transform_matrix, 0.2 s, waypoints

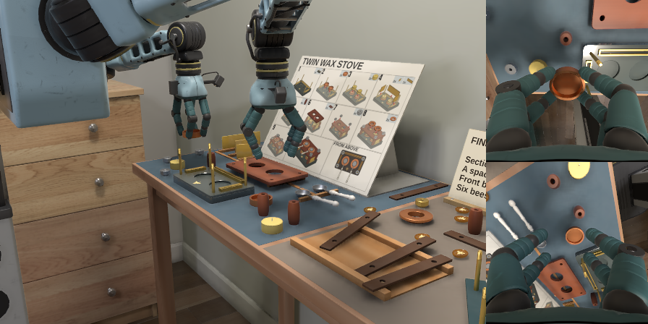R 401 -161 942, 0 0 -100, -91 41 0, 46, tips 19 -31 131, 19 31 131, -19 31 131, -19 -31 131. L 383 158 926, 0 0 -100, 0 -100 0, 27, tips 19 22 130, 19 -22 130, -19 -22 130, -19 22 130. Base. Camera -125 -928 1179, 49 83 -27, 85 -52 -3
right matrix: -0.410 -0.912 -0.003 0.401 -0.912 0.410 0.001 -0.161 0.001 0.003 -1.000 0.942; gripper: 0.046; thumb: 0.019 -0.031 0.131; index: 0.019 0.031 0.131; middle: -0.019 0.031 0.131; ring: -0.019 -0.031 0.131
left matrix: 1.000 -0.004 -0.002 0.383 -0.004 -1.000 0.001 0.158 -0.002 -0.001 -1.000 0.926; gripper: 0.027; thumb: 0.019 0.022 0.130; index: 0.019 -0.022 0.130; middle: -0.019 -0.022 0.130; ring: -0.019 0.022 0.130
base: 0.000 0.000 0.000

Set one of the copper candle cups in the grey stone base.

right matrix: -0.411 -0.912 -0.003 0.401 -0.912 0.411 0.001 -0.161 0.000 0.003 -1.000 0.942
left matrix: 1.000 0.006 -0.002 0.372 0.006 -1.000 -0.001 0.097 -0.002 0.001 -1.000 0.930; gripper: 0.012; thumb: 0.018 0.013 0.128; index: 0.019 -0.007 0.125; middle: -0.018 -0.006 0.124; ring: -0.019 0.006 0.125
